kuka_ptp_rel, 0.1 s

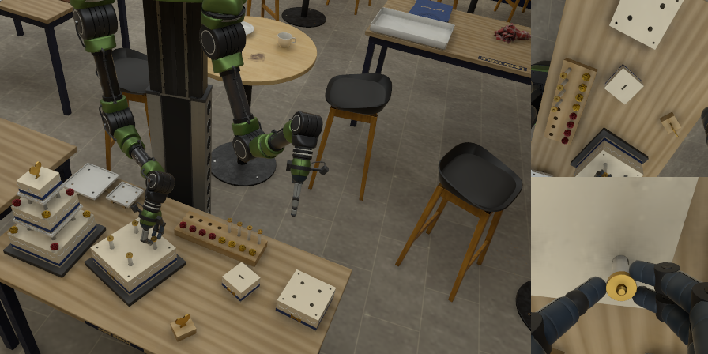R joints -45 8 81 -35 -73 -113, 449 64 876, -4 0 -100, -96 29 3, 18, tips 0 -19 145, 12 16 147, -12 17 147. L joints 49 23 117 29 -107 151, 439 550 1194, 0 0 -100, 100 4 0, 126, tips 0 75 145, 12 -74 147, -12 -74 147. Torso joints 768. Base. Camera 1623 569 2293, -75 -8 -66, -17 98 7

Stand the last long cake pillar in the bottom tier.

R: GRIP(30.2)
R: SET_thumb({thumb_x 0.0, thumb_y -3.7, thumb_z 0.9})
R: SET_index({index_x 0.0, index_y 6.4, index_z 0.1})
R: SET_middle({middle_x 0.0, middle_y 4.9, middle_z 0.9})
